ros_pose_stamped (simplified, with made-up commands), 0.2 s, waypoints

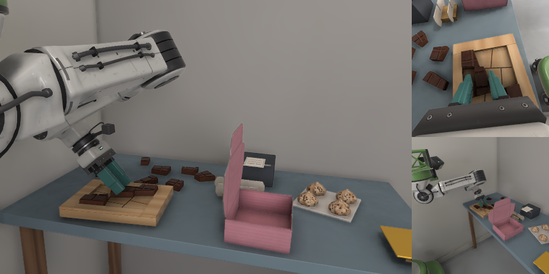R 805 35 53, 4 -65 -75, -100 -7 0, 38. Camera 65 -319 402, 95 17 -26, 18 -98 3
pose: {position: {x: 0.8048, y: 0.0348, z: 0.0525}, orientation: {x: 0.685, y: -0.639, z: 0.256, w: 0.239}}
gripper: {position: 0.0379}

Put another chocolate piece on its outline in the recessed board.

pose: {position: {x: 0.8049, y: 0.0349, z: 0.0527}, orientation: {x: 0.685, y: -0.639, z: 0.256, w: 0.239}}
gripper: {position: 0.0488}
